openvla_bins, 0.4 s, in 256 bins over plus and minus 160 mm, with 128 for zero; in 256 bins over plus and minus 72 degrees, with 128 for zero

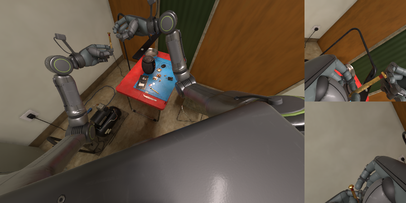R -173 -305 471, -83 55 7, -48 -77 42, 11, tips 21 36 128, 21 77 130, 8 52 88, -12 48 78, -26 47 71. L -198 -266 531, 95 -16 28, 32 65 -69, 0, tips 21 -43 127, 23 -65 129, 7 -54 74, -12 -51 67, -26 -50 60. Camera 654, 0 -52 -85

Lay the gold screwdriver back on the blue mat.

119 131 129 103 131 136 24 128 128 128 128 128 128 128 128 128 128 128 128 128 128 128 123 134 115 128 137 112 1 128 128 128 128 128 128 128 128 128 128 128 128 128 128 128
